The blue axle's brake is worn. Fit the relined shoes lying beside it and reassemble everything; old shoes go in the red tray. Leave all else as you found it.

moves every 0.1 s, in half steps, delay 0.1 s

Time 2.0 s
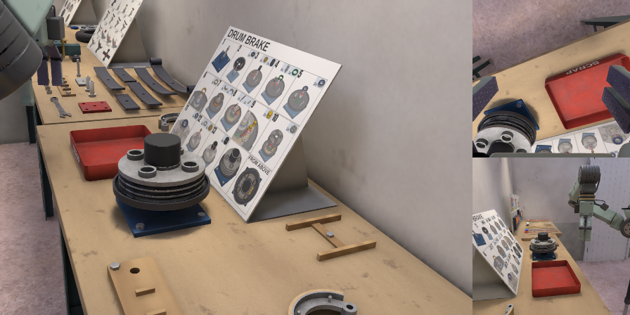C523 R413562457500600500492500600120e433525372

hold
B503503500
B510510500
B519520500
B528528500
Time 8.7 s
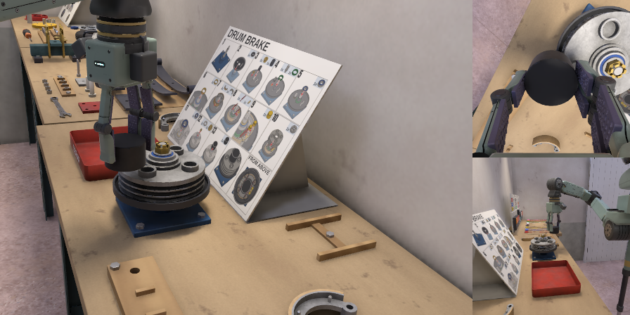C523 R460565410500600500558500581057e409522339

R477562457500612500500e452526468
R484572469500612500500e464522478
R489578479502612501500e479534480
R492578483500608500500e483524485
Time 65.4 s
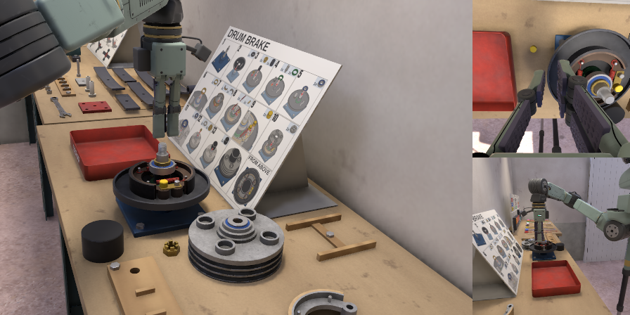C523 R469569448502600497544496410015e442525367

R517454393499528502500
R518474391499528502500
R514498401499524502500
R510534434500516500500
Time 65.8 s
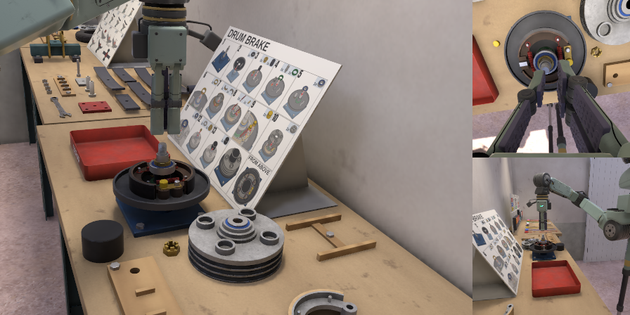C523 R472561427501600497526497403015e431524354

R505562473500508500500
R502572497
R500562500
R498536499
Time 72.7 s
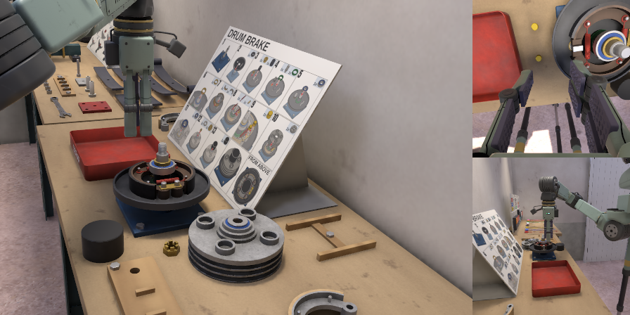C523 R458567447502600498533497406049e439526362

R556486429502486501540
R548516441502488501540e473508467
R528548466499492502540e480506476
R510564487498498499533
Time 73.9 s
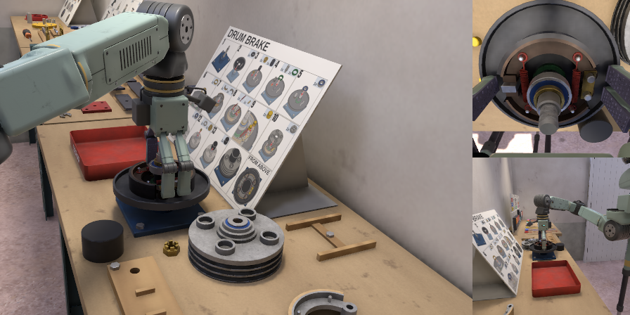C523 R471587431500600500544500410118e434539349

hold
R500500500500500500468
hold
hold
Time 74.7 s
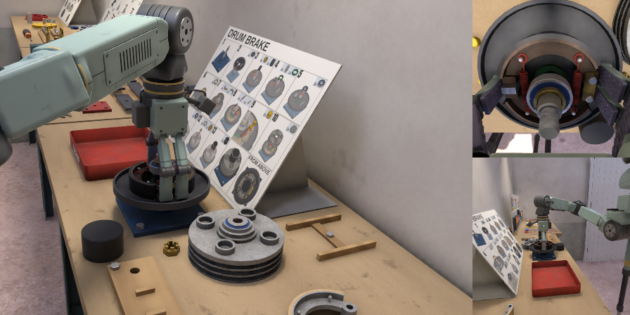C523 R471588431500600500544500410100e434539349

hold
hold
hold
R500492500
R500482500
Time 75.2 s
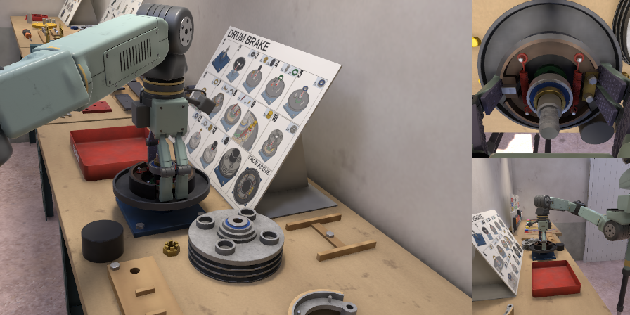C523 R471588431500600500544500410100e434539349

R500462500
R498442499
R499422502
R495414509
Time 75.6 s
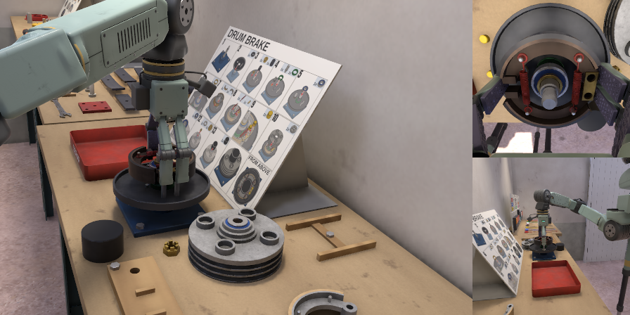C523 R471579431500600500544500410100e434536350

R486422527
R473440547
R463474567
R456504579500502500500
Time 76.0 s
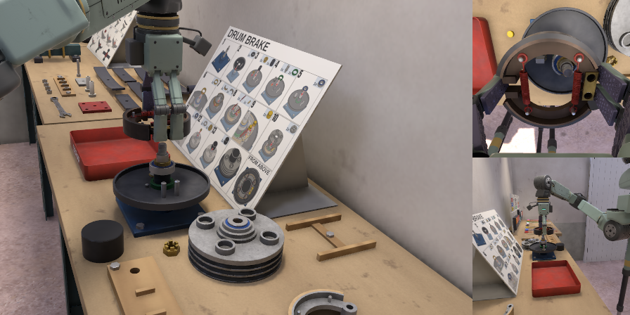C523 R467564437500600500543500410100e434527355

R451524587e534488552
R451530587
R452534585e546512559
R453534584502502501500e552526565
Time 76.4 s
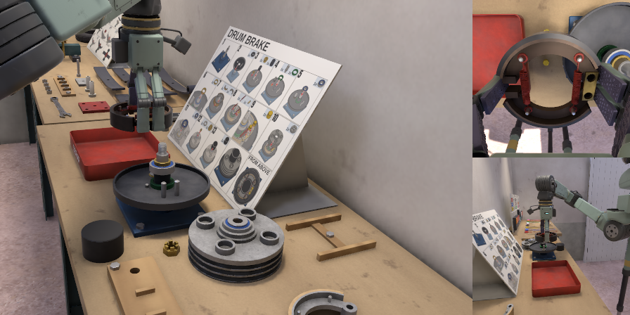C523 R458569455500600499543499410100e441523366

R453538584e546518571
R454536582e533500572
R453538584e538514580
R456540579e540534579
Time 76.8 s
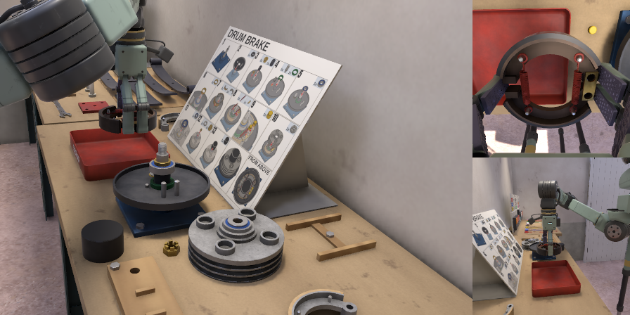C523 R448577473500600499542499409100e450525381

R464550565e532534567
R473552547e520524548
R485540524500502500500
R495524509
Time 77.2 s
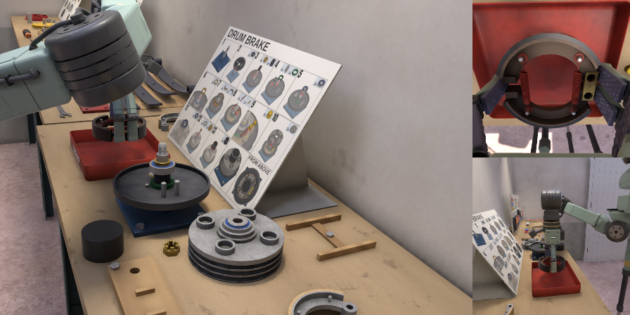C523 R441587485500600499542499409100e456531395

hold
hold
hold
hold
R497506501
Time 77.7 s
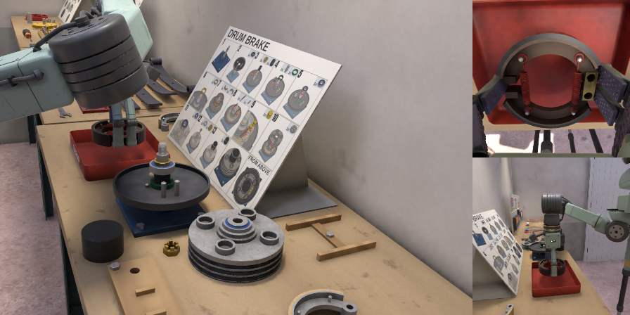C523 R441589485500600499541499409100e457532397

R493514503
R495524504
R499530502
R500536500
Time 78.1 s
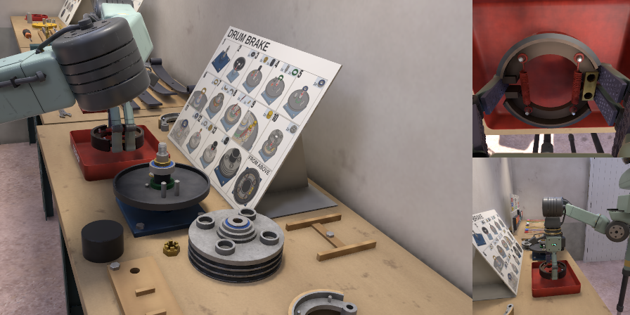C523 R440593486500600499541499409100e457533397

R498536499
R500526500
R500514500
hold
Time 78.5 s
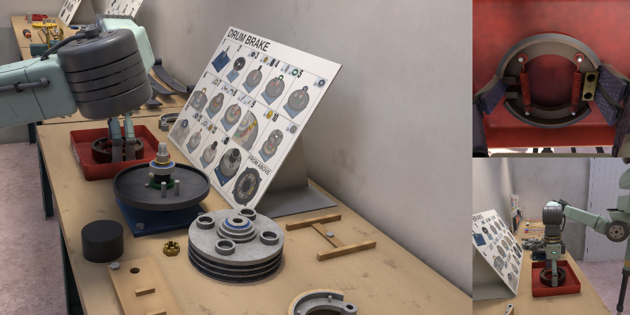C523 R440599486500600499541499409100e458536398

hold
hold
R500502500500500500511
hold
hold
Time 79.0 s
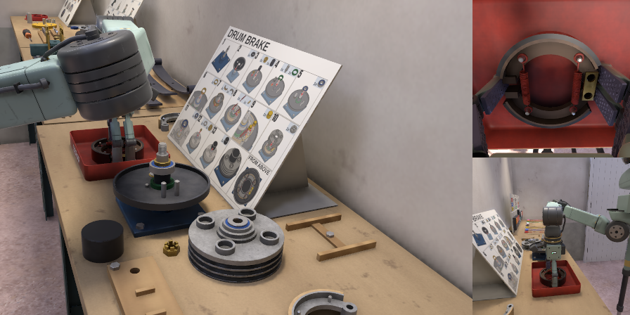C523 R440600486500600500541500409100e459536397

hold
hold
hold
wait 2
R500474500
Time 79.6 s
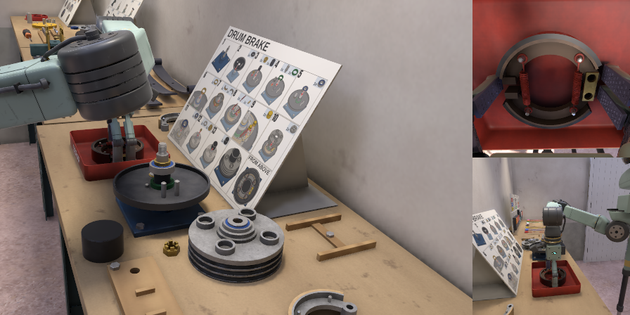C523 R440600486500600500541500409111e459536397

R500446500500500500460
R500424500500500500460
R502420508500500500460
R513434543500500500460
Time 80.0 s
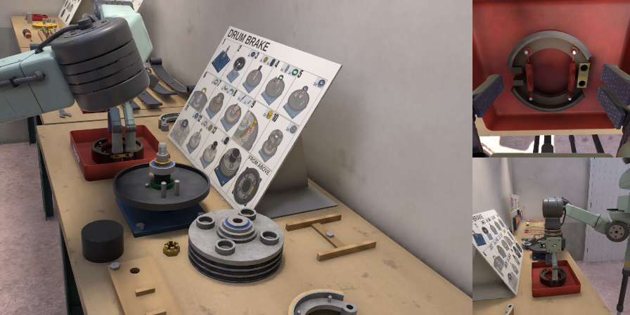C523 R440590486500600500541500409107e457532397

R524452583500500500460e503484582
R530478608500500500460e506498607
R531494613500498500460
R532502616501490498460
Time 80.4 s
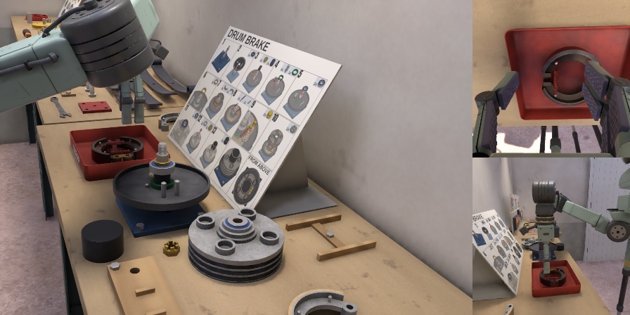C523 R444580500500600500541500409074e457528411

R533504617501480498460
R533504617501468498464
R533508614501460498500
R532518616503456499500
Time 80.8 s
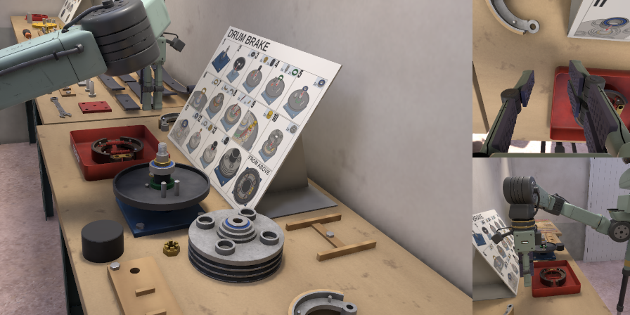C523 R450580523499600499553499415037e455531435

R531528606504458498500
R522542575502464497500
R513548543502472497500
R506536518
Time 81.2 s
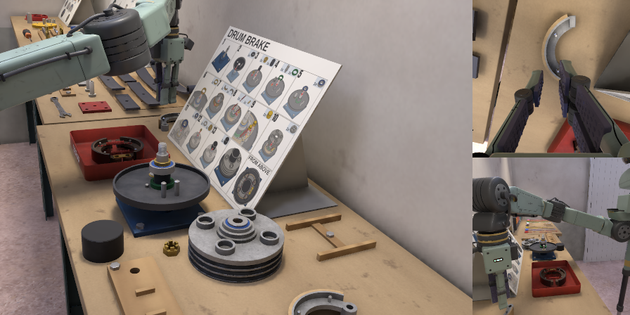C523 R456585544499600499575500434019e448537456

hold
R500502500501498498500
hold
hold
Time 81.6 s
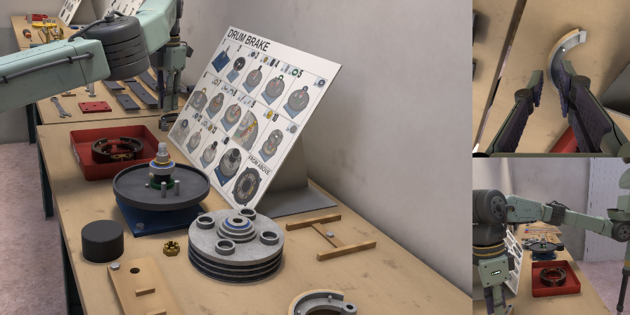C523 R457589546500600500579500439019e448539457

R502516504500502500500
R503530507
R501532506
R499520502502500501500
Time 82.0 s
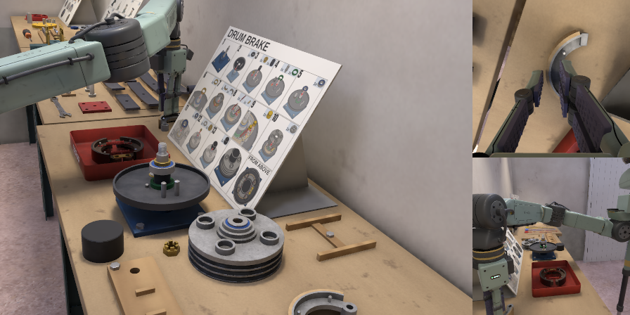C523 R457592547500600500579500438019e448541458

hold
R500502500
hold
R502500501500500500480
hold
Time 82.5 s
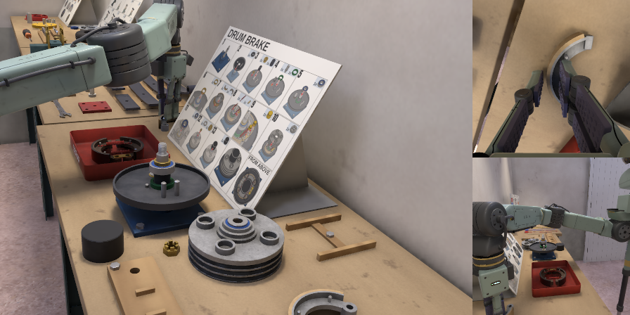C523 R457595547500600500579500438019e449542458

hold
hold
hold
hold
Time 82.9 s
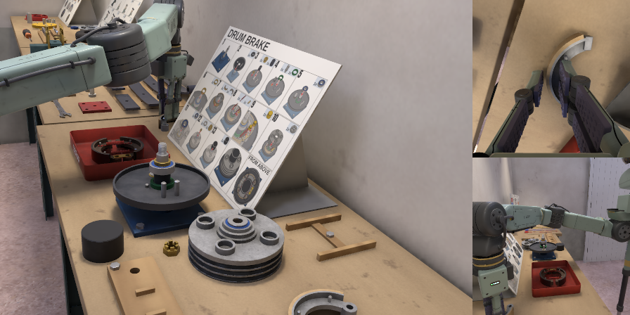C523 R457595547500600500579500438018e448542458

hold
hold
hold
hold
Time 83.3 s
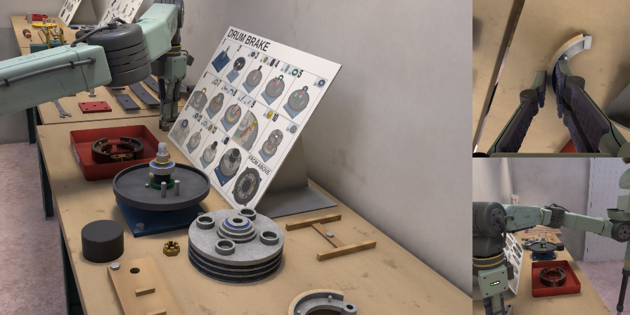C523 R457595547500600500579500438010e448542458

hold
hold
R499476497
R499450490
R499422467
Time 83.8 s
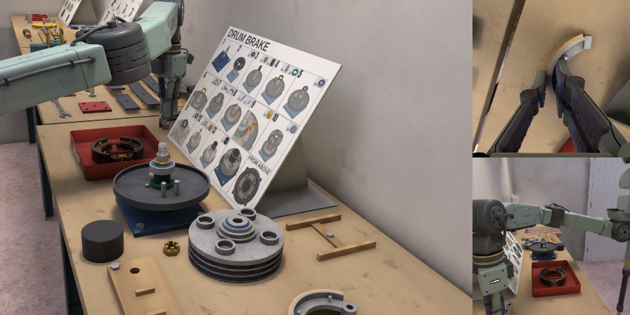C523 R457594547500600500579500438010e448542458

R501414442
R504414425
R503416415
R502424409
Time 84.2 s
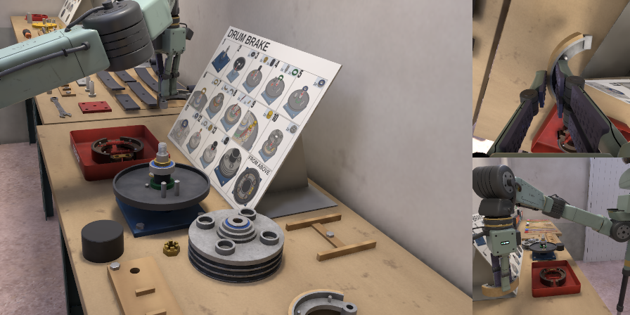C523 R457575535500600501579500438010e451533448

R502432405
R503456396
R503478389e518494398
R504490380
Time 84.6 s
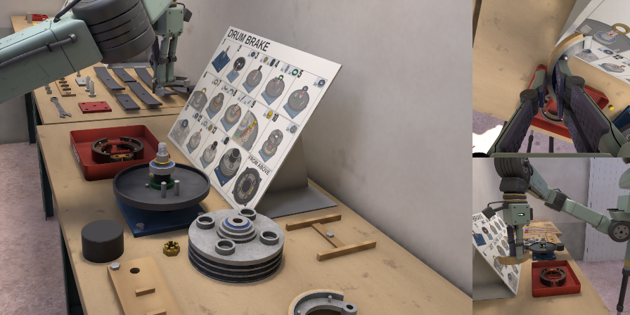C523 R458563515501600501579500438010e454525430

R504494383499498502500
R503494384497482501500
R503492382497466501500
R503492382499456502500
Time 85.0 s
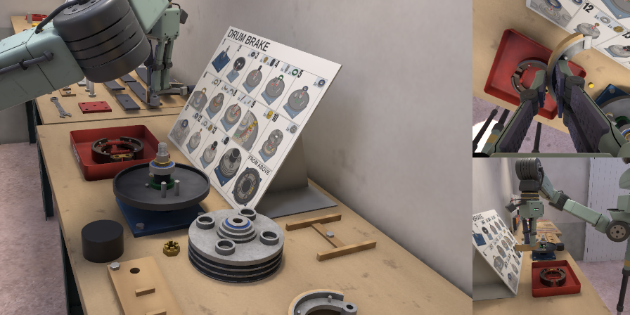C523 R458562493501600501582500442010e456526406

R504492380499452502500e484518393
R503492384497452501500e473508396
R503492382497452501500e459498395
R503492382499452502500e449496393
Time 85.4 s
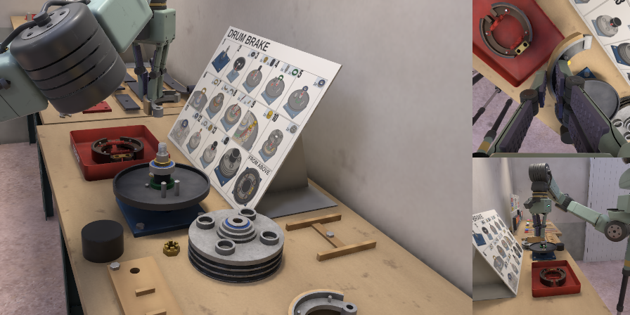C523 R459560466501600501597500475010e452529384

R503492382499450502500e438492396
R503492382499450502500e430492400
R503498384497450501500e430500407
R504520394498450499500e432510416
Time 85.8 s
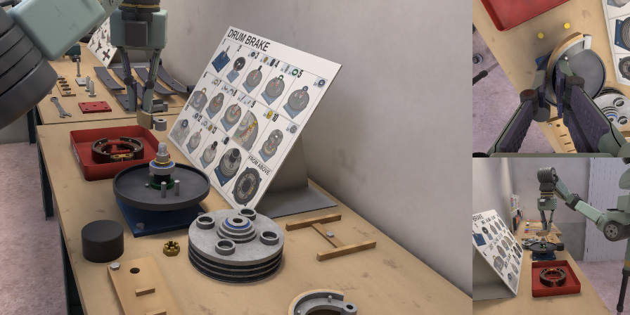C523 R460558445500600501600500506010e440528362

R503546412500452500500e438520426
R501568442499460502500e453520447
R500570469499468502500e478530467
R501550491498482499500
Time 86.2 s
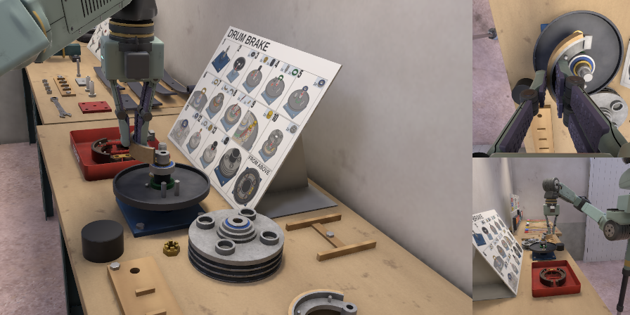C523 R460569426499600500592501540010e428532347

R501526498
hold
R498502499
hold
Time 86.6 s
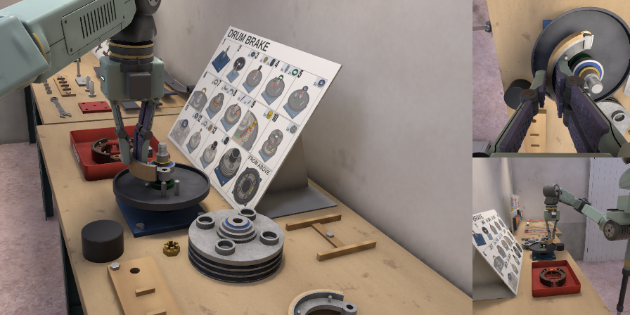C523 R460574426500600500589500545010e428535345

R500500500
hold
R500504500501500498500
R500508500502502497500
R501510498502502497500
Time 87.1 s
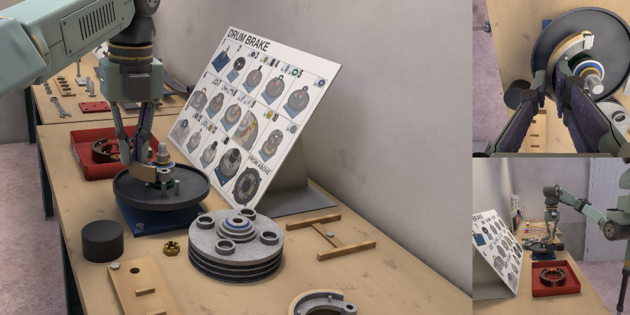C523 R460575426500600500589499545010e427536344

R501510498
R500512500
R499512502
R500512500
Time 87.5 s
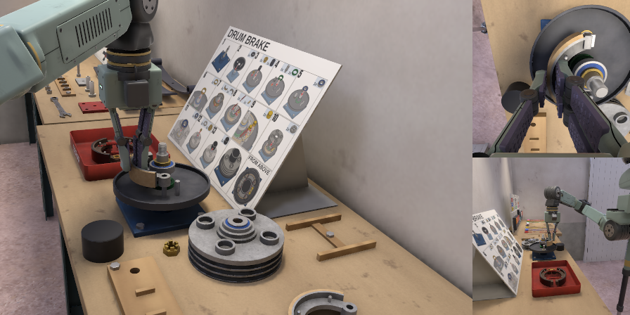C523 R460577426502600501590498544010e427537343

R500510500
R500510500
R500510500
R500510500500502500500
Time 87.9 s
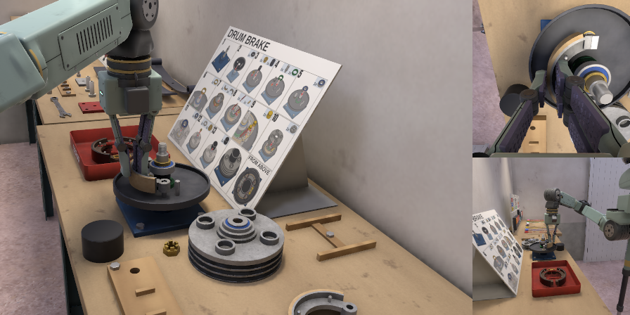C523 R460579426501600501590498544010e427538343

R502510501
R501510503500502500500
R499508502
R500504500
